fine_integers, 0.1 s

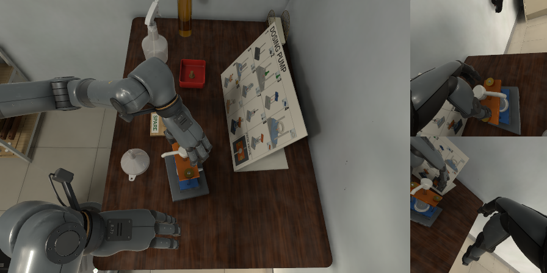R 484 -126 283, 5 -2 -100, 98 -18 6, 96, tips 17 -13 122, 29 103 124, 6 107 125, -18 107 121. L 607 57 207, -2 1 -100, -57 82 2, 70, tips 16 -4 124, 27 -89 125, 6 -91 125, -16 -89 121. Camera 555 -217 844, 17 42 -89, 96 -27 5
48411,-12608,28326,23760,19761,439,9600,1664,-1297,12183,2878,10327,12441,560,10705,12479,-1798,10696,12115,60711,5712,20744,9269,-29874,-266,7006,1648,-368,12367,2746,-8948,12491,560,-9098,12458,-1638,-8931,12148

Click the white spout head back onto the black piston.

48407,-12612,28316,23763,19758,439,9600,1681,-1272,12187,2899,10624,12322,560,10694,12469,-1825,10688,12120,60735,5704,20825,9263,-29877,-262,7041,1655,-290,12373,2715,-8921,12466,560,-9062,12475,-1696,-9058,12131
